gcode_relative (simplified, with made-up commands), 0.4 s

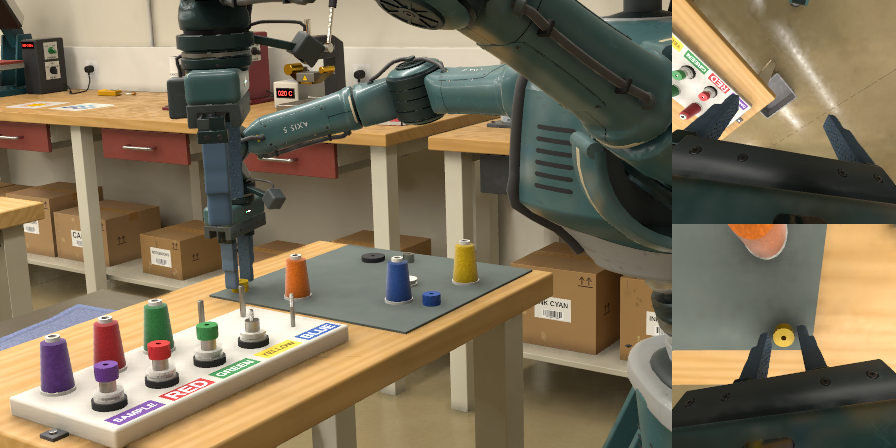R 509 -534 22, 0 0 -100, 42 91 0, 35. L 448 130 280, 0 0 -100, 0 100 0, 110. Base. Camera 339 1143 479, 1 -98 -22, -100 0 -5

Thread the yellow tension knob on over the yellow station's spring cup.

T1 G91 G1 X0.0 Y0.1 Z-5.4
